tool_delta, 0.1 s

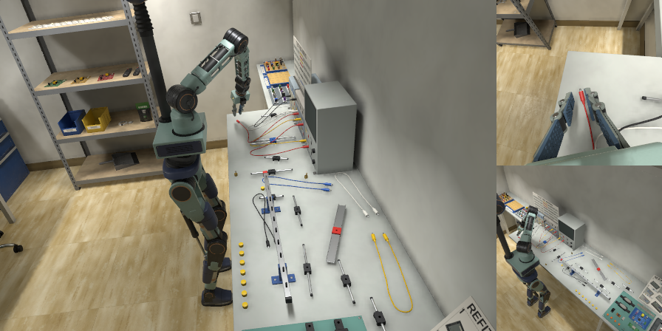R -163 917 2010, -22 86 45, 89 0 45, 26. Base. Camera 994, -6 55 84, 99 10 0

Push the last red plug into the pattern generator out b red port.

R491501518500500500500
